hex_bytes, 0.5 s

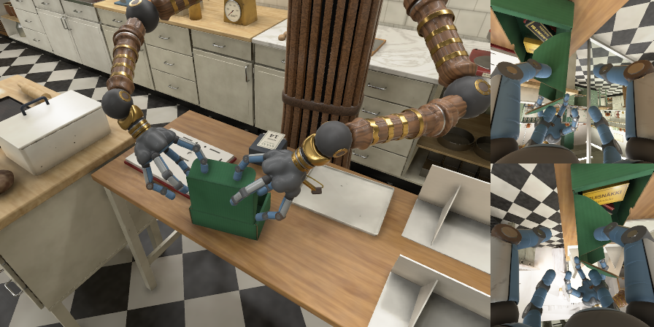R -190 653 700, 61 72 -34, 79 -53 30, 102, tips 0 -61 179, 62 1 180, 0 61 179, -61 0 179. L -8 654 637, -68 72 10, 46 53 -72, 102, tips 0 61 179, 60 -1 179, 0 -61 179, -61 0 179. Base. Camera 863, -2 65 76, 100 3 0

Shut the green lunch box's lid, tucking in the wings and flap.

8068388A19DBA8071D7AE8008008007F47F27F78008008008008008008017C58A162DA738F079C800800800815812806800800800800800800800800800
